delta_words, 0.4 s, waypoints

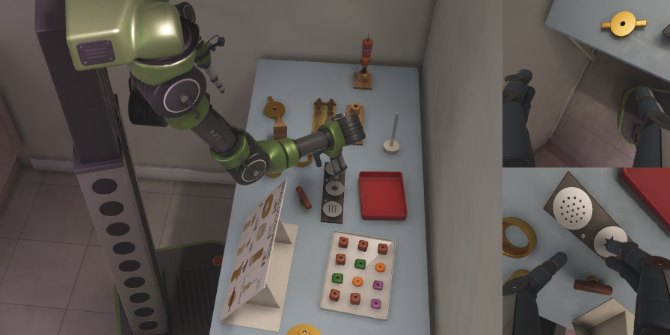R 173 1578 1320, 1 100 -1, 66 -1 -75, 49, tips 0 -33 146, 12 32 147, -12 32 147. L -163 1444 1629, 31 88 37, 26 29 -92, 126, tips 0 75 145, 12 -74 147, -12 -74 147. Base. Camera 2409, -3 76 64, 100 3 0

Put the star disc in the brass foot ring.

R right 23 down 31 near 30 ccw 11 open 20t500489500i500510500m500511500 L right 0
